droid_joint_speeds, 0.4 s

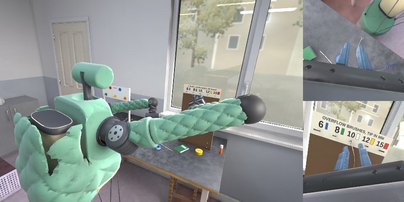R joints -45 123 36 121 -30 -53 -76, 843 -308 514, 94 22 26, 6 -86 51, 24. L joints 69 29 -67 116 -81 95 -64, 580 -48 253, -33 -26 -91, -51 86 -6, 20. Torso joints 711. Base. Camera -367 -733 856, 76 57 -30, 61 -79 4

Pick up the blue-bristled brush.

[0.00, 0.00, 0.00, 0.00, 0.00, 0.00, 0.00, 0.78, -0.07, 0.03, -0.38, 0.24, -0.70, 0.03, -0.22, 0.81, -0.001, 0.000, 0.000, 0.000]
